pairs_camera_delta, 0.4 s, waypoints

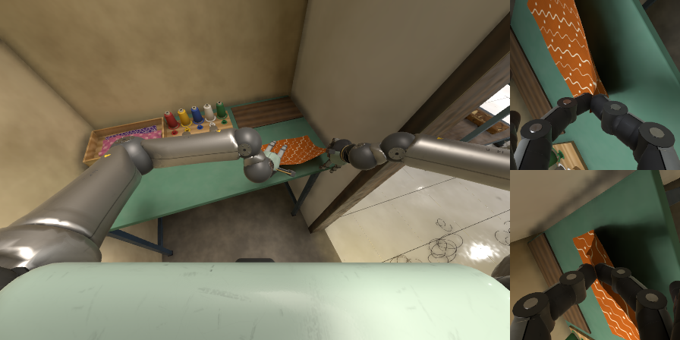R 313 -83 707, 3 -19 98, -9 98 20, 0, tips 0 -7 146, 23 88 141, 0 6 148, -23 78 145. L 69 -26 674, 26 -10 96, -34 92 19, 0, tips 0 4 145, 23 -78 145, 0 -8 148, -23 -79 145. Base. Head 0 56. Camera 1460, 0 -56 -83

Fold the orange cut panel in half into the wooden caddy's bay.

R: position x=-20 y=-53 z=-25 rotation rx=-1.1 ry=-1.7 rz=+4.5 thumb thumb_x=+0 thumb_y=+17 thumb_z=-9 index index_x=+0 index_y=+1 index_z=-1 middle middle_x=+0 middle_y=-28 middle_z=-17 ring ring_x=+0 ring_y=-1 ring_z=+0 | L: position x=-20 y=-69 z=-14 rotation rx=+1.4 ry=-0.9 rz=+6.2 thumb thumb_x=+0 thumb_y=-10 thumb_z=-5 index index_x=+0 index_y=+1 index_z=+1 middle middle_x=+0 middle_y=+21 middle_z=-11 ring ring_x=+0 ring_y=+1 ring_z=+0 | base forward=+0 left=+0 turn_left=-0.1
